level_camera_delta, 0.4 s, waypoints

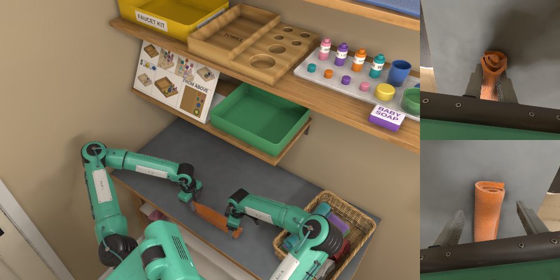R 53 1305 779, -10 99 10, -37 5 -93, 82. L -116 1339 902, 13 99 -10, 60 0 80, 22. Base. Camera 1362, -3 71 70, 100 4 0

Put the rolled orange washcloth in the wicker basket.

R500515505495531506500 L500500500500500500498 B500500500
